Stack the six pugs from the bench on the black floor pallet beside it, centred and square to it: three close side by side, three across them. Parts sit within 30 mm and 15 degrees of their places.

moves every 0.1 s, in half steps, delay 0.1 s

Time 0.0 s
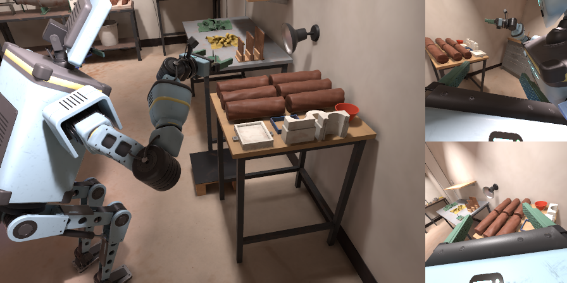C536 R501598509564508576576504435110e461627398 L365621575581507442442504419110e301692595

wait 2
L500500500500500503500
L501502501500500506500
L501502504499500507500
L501502504499500510500e482484516
L503504506499502513500
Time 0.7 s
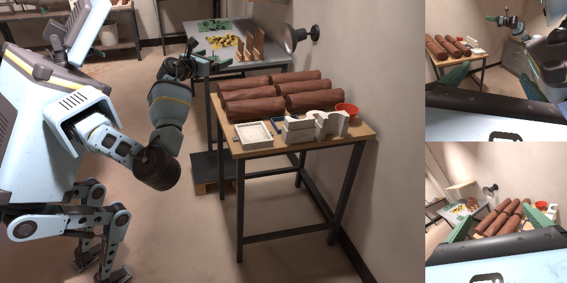C536 R501598509564508576576504435110e461627398 L365622575581510442442501418110e300691597

L503506508497502517500e474470524
L503506511497500520500e465464527
L502506513498498523500e464456529
L502506516498496525500e462452530
L502508518496494530500e459446530
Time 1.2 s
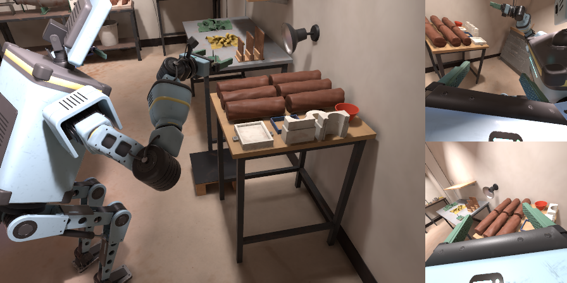C536 R501598509564508576576504435110e461627398 L365623578578523442443489419110e292682603

L500508523495492531500e455442529
L498508525495488531500e451436525
L496510530493486533500e449430521
L495508534493484535500e447424518
L492508537492480537500e446420512
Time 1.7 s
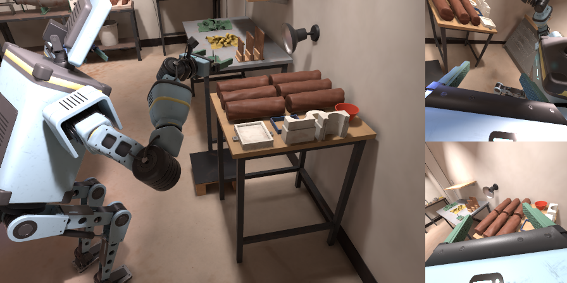C536 R501598509564508576576504435110e461627398 L365626585574543448458469415110e280666610

L488506541491476536500e445418505
L484506546491472536500e445416499
L480502550489468534500e446412492
L477500553491466533500e447412485
L471498556491464530500e446410475
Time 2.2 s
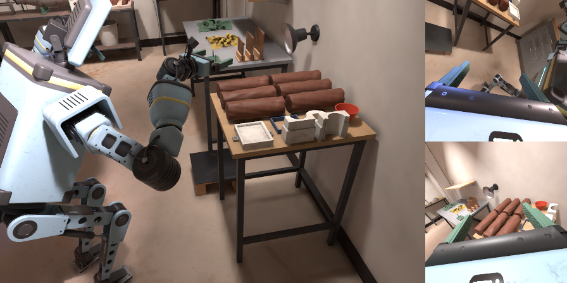C536 R501598509564508576576504435110e461627398 L361627597568562461493452412110e265644611

L466494556489460528500e449414470
L460492556491458527500e456416465
L456488554490458524500e458420460
L453486554490456521500e461424454
L450480552492456517500
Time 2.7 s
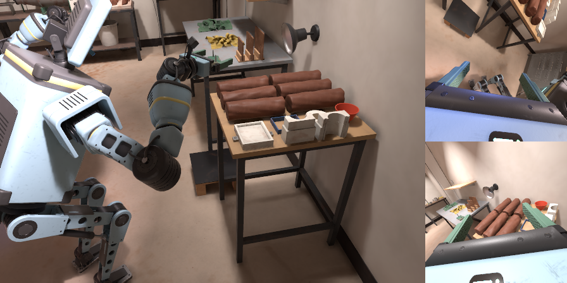C536 R501598509564508576576504435110e461627398 L350625612562575478537447423110e252621603

L446480548493456516500
L443478545493456513500e469438442
L444478540493458510500e474442441
L444476535494460509500e479450444
L445476531496462507500e484458448
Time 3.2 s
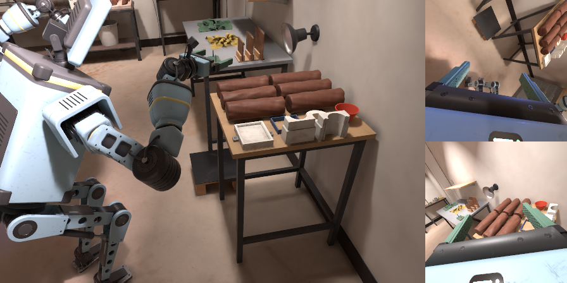C536 R501598509564508576576504435110e461627398 L335619624558581497569449449110e244605588

L448476528497466506500e485464452
L452478523497470503500e488468455
L458480518497474503500e489474459
L462482513499478501500e492480465
L470486510499482501500e495482470
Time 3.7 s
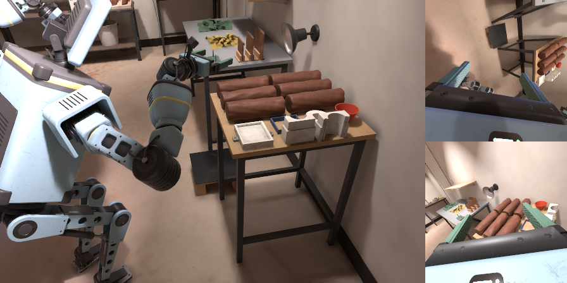C536 R501598509564508576576504435110e461627398 L322613630554583511582450473110e240595576

L476488507500486500500
L485494504500490500500
L492496503
hold
hold
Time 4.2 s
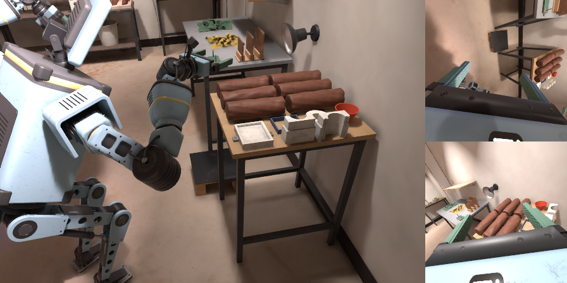C536 R501598509564508576576504435110e461627398 L317611631553583516584450481110e239593570

hold
B500500499
B502501493
B505503485
L501502501 B509505475
B512507466
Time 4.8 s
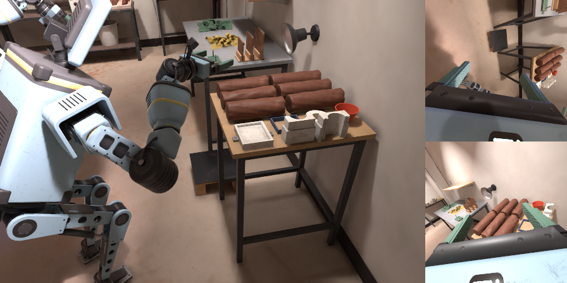C536 R502598506567508574574504433110e460627397 L322610633553583514584450478110e241593573

B515508458
B518509451
B521510443
B523512436
B524513431
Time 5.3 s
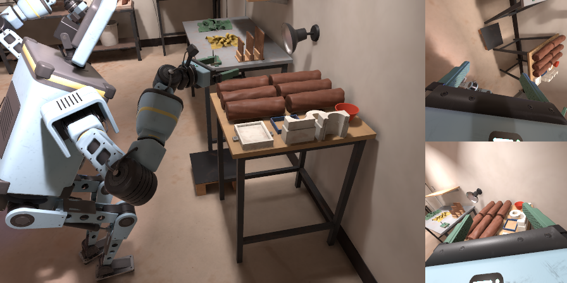C536 R508598486579508561561504421110e448627387 L353611643555583504579450463110e261593597

B526513426
B528513422
B529514420
B529514418
B530514417
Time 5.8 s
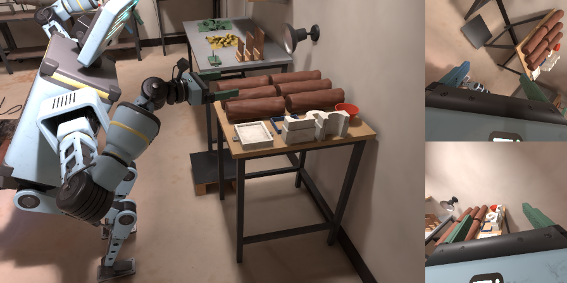C536 R509598453593508537536504407110e424627375 L405611647554584489565450443110e302593628

B530514417
B529515419
B528514421
B527513424
L500498500500498500500 B525512429
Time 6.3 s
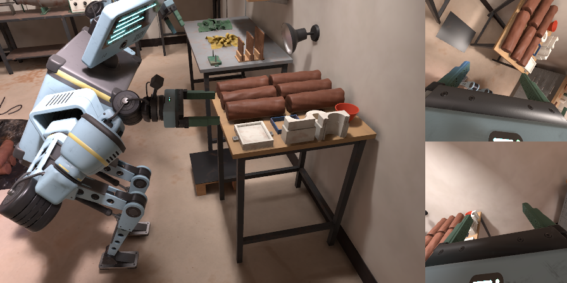C536 R499598419599508507507504400110e394628370 L458611636548584473545450426110e355593648

B523512434
L499500499 B521511440
B519510447
B516509455
B513507463
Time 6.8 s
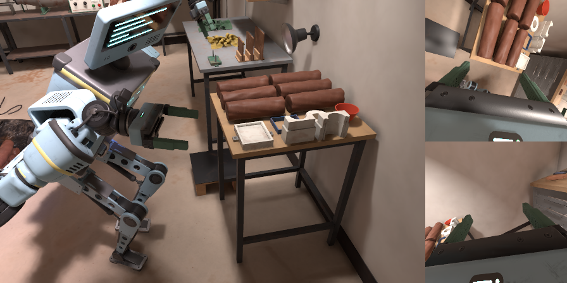C536 R486598396598508485484504401110e371627372 L495611616541584463528450418110e399592651

B510505471
B507504480
B504502490
hold
hold
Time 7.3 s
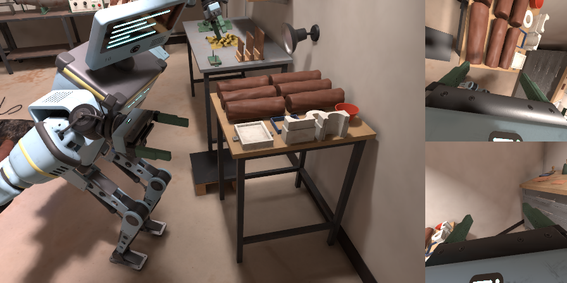C536 R480598388597508477476504403110e362627374 L506611608538584460521450416110e417592650

hold
hold
hold
R500504500 L500504500
R501514499e503514500 L501512499e499506496
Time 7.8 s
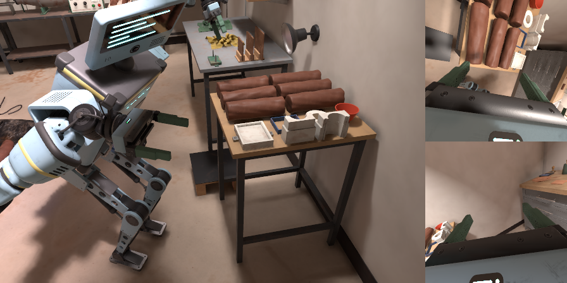C536 R480598388597508477476504403110e363627374 L506611608538584460521450416110e416592650

R503528500e506530497 L501526499e498516493
R503538500e508548497 L501538499e498528493
R501546499500500500500e511562497 L503548500e497534494
R501552499e511566497 L503552500e497536494
R501544499e511556497 L500542500501500501500e498534493
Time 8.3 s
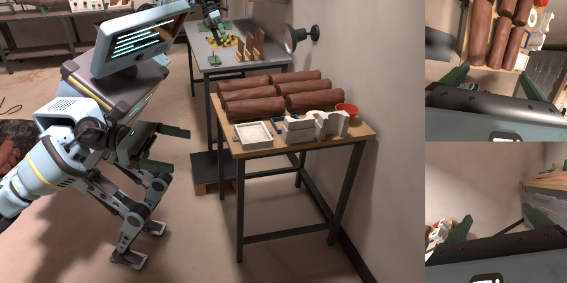C536 R480608388597508477476505403110e364637374 L507620607538584460521450416110e416598649

R500538500e511550497 L500538500e500536492
R501542501e513556496 L500542500e500540492
R501546501e514560497 L500546500e498544493
R500540500e513554496 L500540500e500542492
R500542500e511556497 L500542500e500542492
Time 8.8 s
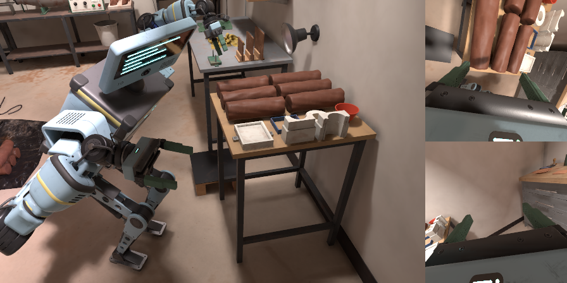C536 R481620388597508477476504403110e367653373 L507632607537584461522451416110e415608647

R500540500e513554496 L500540500e500542492
R500540500e513554496 L500542500e498542490
R500540500e513556496 L500542500e498544490
R500542500e513556496 L500542500e498546490
R499540501e513556496 L500540500e498546490
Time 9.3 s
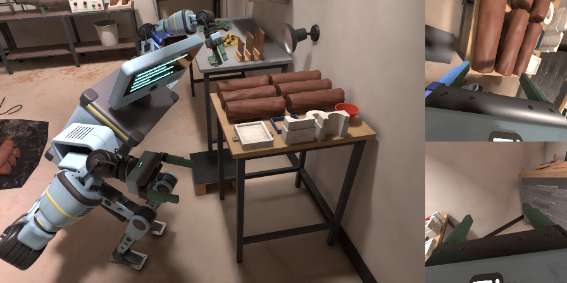C536 R481631388597508477476504403110e371668372 L507643607537584461522451416110e415620644

R497538500e511554497 L497540500e496546490
R497532500e510546496 L497534500499500499500e496542490
R497520500e508532497 L496522501e497534489
R496508501 Le498516493
hold
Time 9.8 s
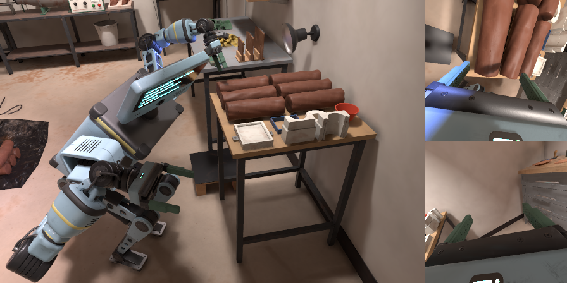C536 R480639388597508477476504403110e374681371 L506652608538584460521450416110e414631642

hold
L500502500
hold
L503502500500500500484
L527516507e529520517
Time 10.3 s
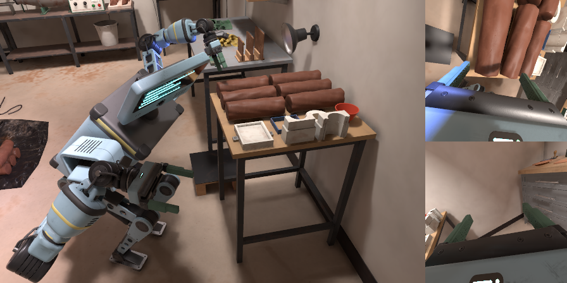C536 R480639388597508477476504403110e374682371 L506652608538583460521450416110e414632641

L560534516500496500500e556528526
L577550516
L575558509500496500500
L566564498
L561568486
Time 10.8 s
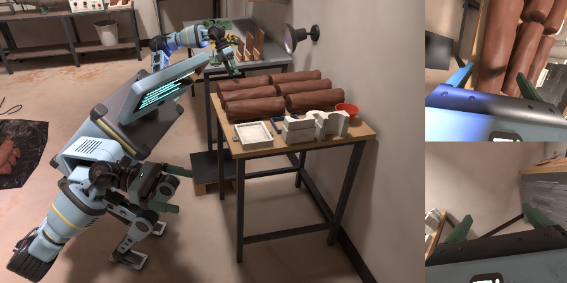C536 R480639388597508477476504403110e374682371 L522663610539584461524450417094e426636646

L546562481
L531550483499498499500
L518534487
R500500500 L510522490
L506512494
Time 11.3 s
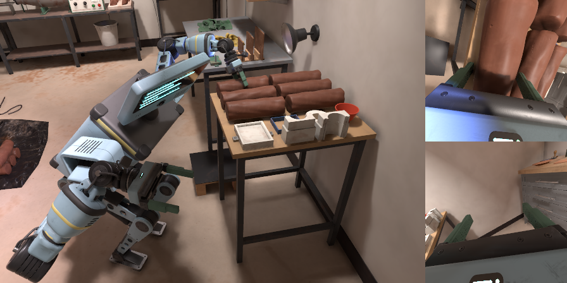C536 R480639388597508477476504403110e374682371 L531676606539583461524450417094e436638647

hold
hold
L500500500500500500472
hold
hold
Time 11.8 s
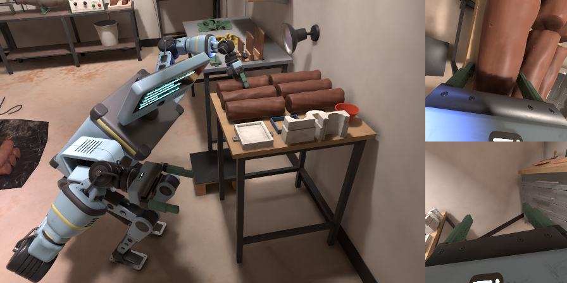C536 R480639388597508477476504403110e374682371 L532677606540583461524450417086e436639647

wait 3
L500494500
L500490500
L500482500
L500472500
L500466500
L499462499
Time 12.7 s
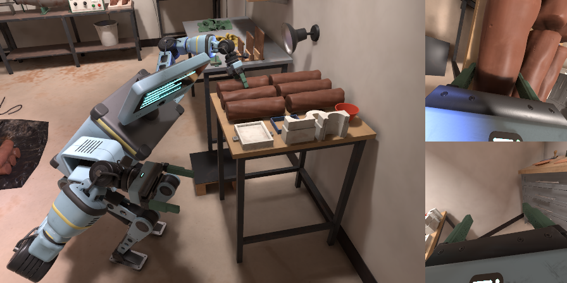C536 R480639389597508477476504403110e374682371 L532677606538584462524451416082e437638647

hold
L493462504
L494468506
hold
L496484499
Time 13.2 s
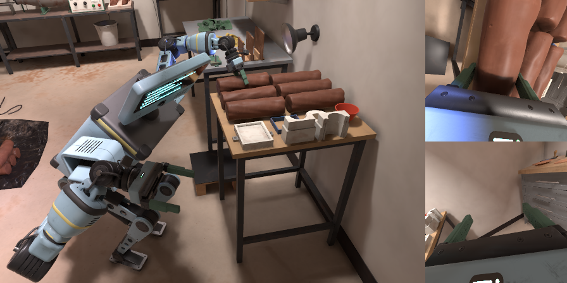C536 R480639389597508477476504403110e374681371 L532672606539584462525450417082e437637647

L496476499
L497466500497500497500
L497452503493500496500
L496442507490498496500
L497428517487492496500
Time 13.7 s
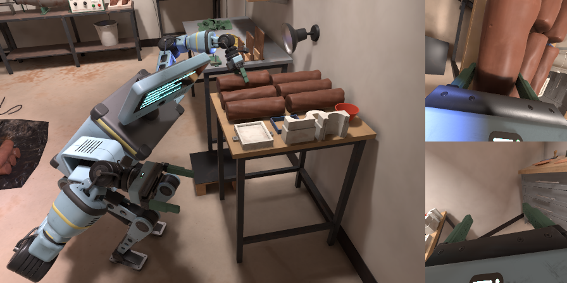C536 R480639389597508477476504403110e374682371 L532669606539583460524449418082e437637647

L498422531484486496500
L499430555483480495500
L501444579483472495500e477510506
L506470603483464495500e473514507
L507494616483458495500
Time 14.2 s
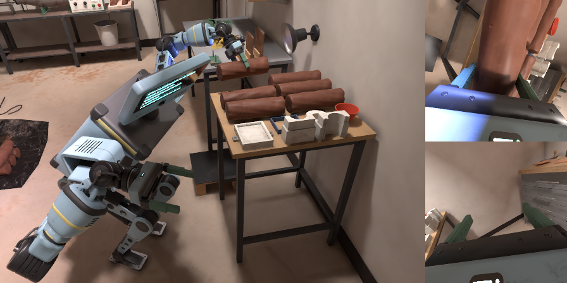C536 R480639388597508477476504403110e374682371 L533656618547577456535438429082e433637647

L509520623486456495500
L512536620491456494500
L514560609496460496500
L516578593500462494500
L510596571501466496500
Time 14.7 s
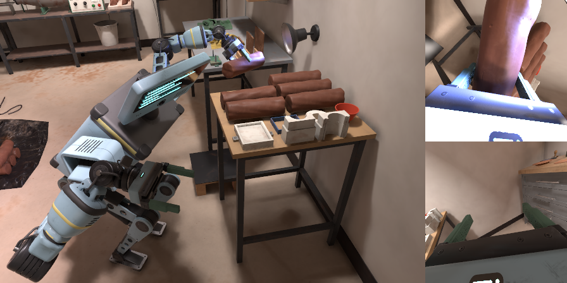C536 R480639389597508477476504403110e374682371 L536666650564571472556431454082e427641648

L501606551503470497500
L489612531503476497500e490512504
L478614517501478499500e490508502
L465612502499480499500e493500499
L455612495499482499500e500494497
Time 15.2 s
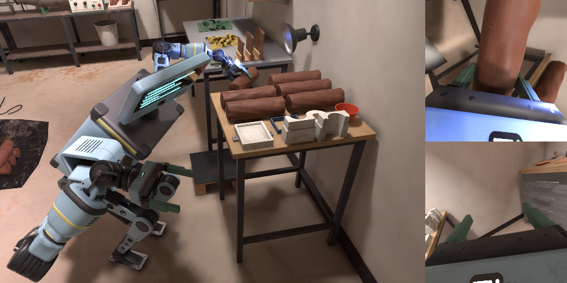C536 R480639389597508477476504403110e374682371 L537699663570571493566431469082e425643649

L450610491499482499500e511492497
L447610488497482500500e530492498
L449610484496482501500e549496498
L449612484496482501500e569504500
L450614482497480500500e578524503
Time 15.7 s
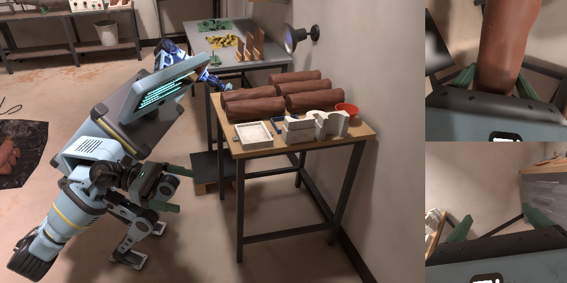C536 R480639389597508477476504403110e374681371 L526733662570571505571432483082e432641648

L452614484497480500500
L459614488499478501500
L466614492500476503500
L476618493502476507500
L483620497503476508500
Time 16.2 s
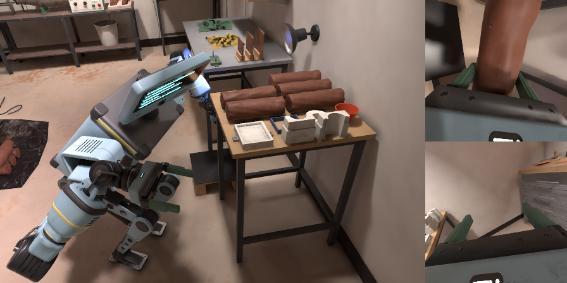C536 R480639389597508477476504403110e374682371 L516768660566573519575433499082e452655651

L492618500503478508500
L493618502504480510500
L497618500504484510500
L496616499503488511500
L496604499502492510500
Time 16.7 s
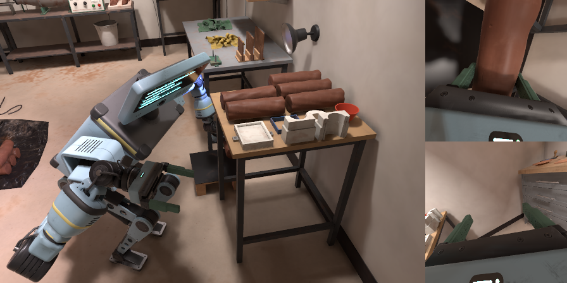C536 R480639389597508477476504403110e374682371 L515804661552579533580441513082e463688648

L494588500502496507500e516584463
L494570500502498507500
L494554497500500506500
L493536499500500503500
L492524500501500501500
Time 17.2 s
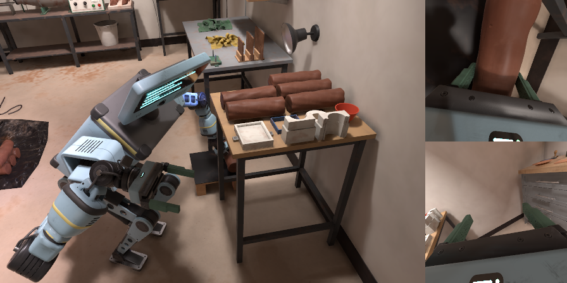C536 R480639389597508477476504403110e374682371 L516831661543583535584449517082e467712637

L494510500
L496500499501500501500
L494496500
hold
hold
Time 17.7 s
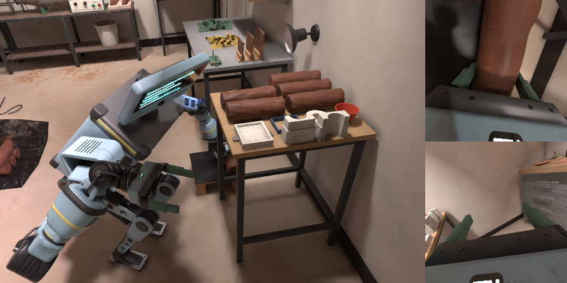C536 R480639388597508477476504403110e374682371 L515836661542584535585450517082e467718633

hold
L494492500
L499502501501500501510
L499502501501500501507
L491504492
L489494492
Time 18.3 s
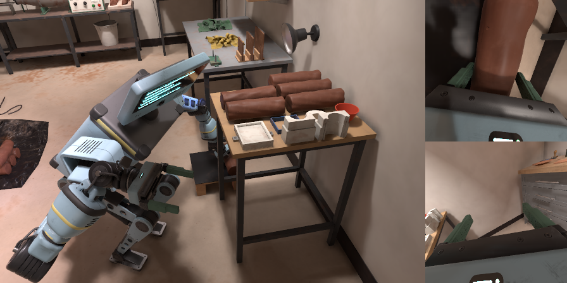C536 R480639388597508477476504403110e374682371 L515836662542583536585450517089e467718633

L486482492
L479462488500502500500
L474440486
L471410483500506497500
L470388482499508496505
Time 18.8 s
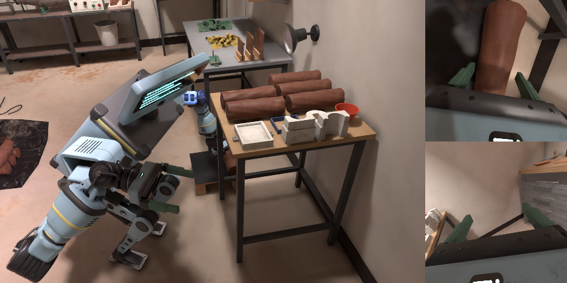C536 R480639388597508477476504403110e374682371 L510826660543583536585450516089e466708639

L476374482497512494500
L486370483497514492500
L496366487497518492500
L504366490496520490500e469374515
L513366493496522490500e456378508
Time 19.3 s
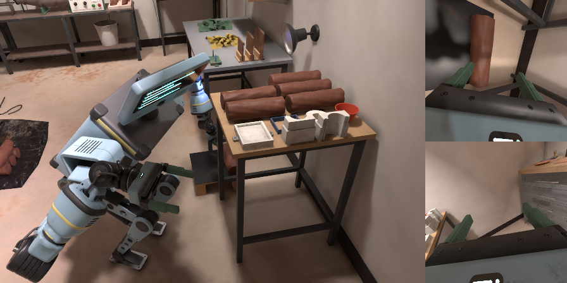C536 R480639388597508477476504403110e374682371 L506791655552581528583444506094e460677650

L520366494493524490500e448382499
L525366494493526493500
L528368494493528493500
L537370491493530496500
L542374491494532497500
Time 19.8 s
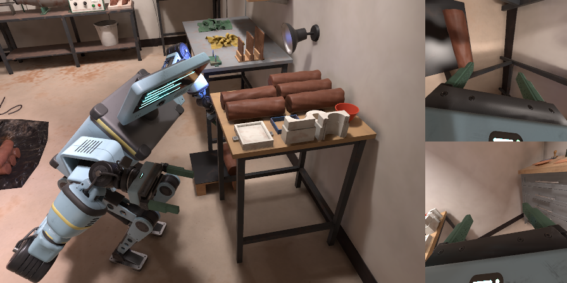C536 R480639388597508477476504403110e374682371 L512756654562578511578439491094e447646649

L549374489496538499500
L551374491496540499500
L547374489496542499500
L544374484496544499500
L535374470497546497500
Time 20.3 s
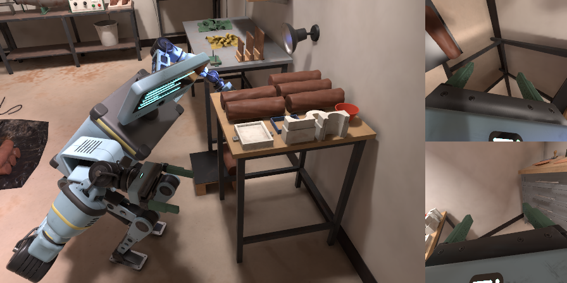C536 R480639388597508477476504403110e374682371 L524722651562577486571437467094e426639647

L526376456499544499500
L513382440500542500500e500500500
L503388428501542501500e504494499
L490396418504540501500e503486494
L480406408507536501500e500478489
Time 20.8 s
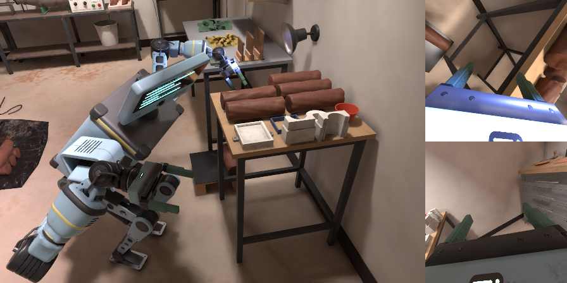C536 R480639388597508477476504403110e374682371 L529690636552577464552437442094e424640648

L473414401508532500500e496474487
L467422396508530500500
L462430393510528498500
L459436390510526498500
L456440390510524498500
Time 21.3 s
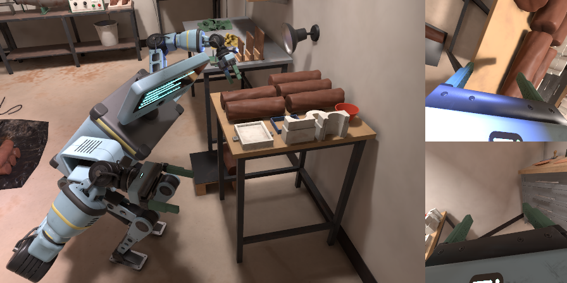C536 R480639388597508477476504403110e374682371 L521668609541581458533444424094e423633644

L454448392511522497500e501478487
L459458407508516497500e508496497
L469470428506512497500e510496498
L482486458e506494497
L493494485500504500500
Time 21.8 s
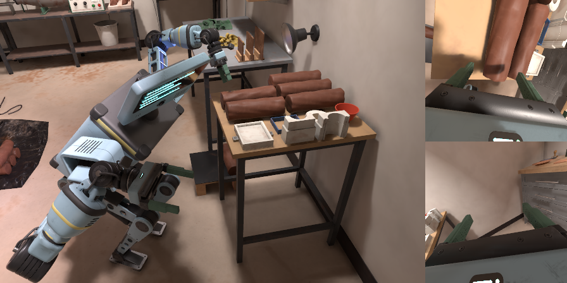C536 R480639388597508477476504403110e374682371 L511657585537584459520450416094e423627641

hold
hold
L537512499500498500500
L571522496
L582536490500498500500
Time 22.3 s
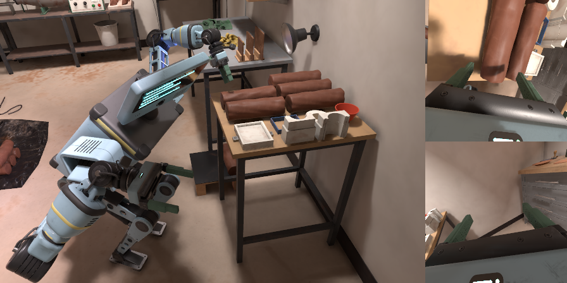C536 R479639388597508477476504403110e374682371 L515658584536584459519450415094e426626640

L573544488499498499500
L563552481499498499500
L553558477
L539554477
L525542480
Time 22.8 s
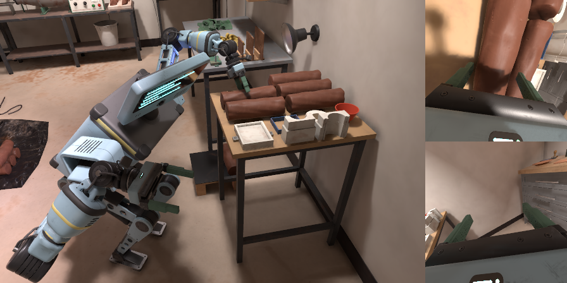C536 R480639388597508477476504403110e374682371 L533671579536584459520450416094e444624638

L514528486
L507518490
L504508496
L501502499
L500500500
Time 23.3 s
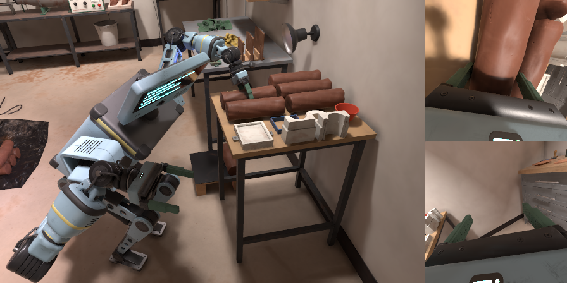C536 R480639388597508477476504403110e374682371 L536677576537584459520450416094e449624637

L500500500500500500472
L500500500
hold
hold
hold
hold
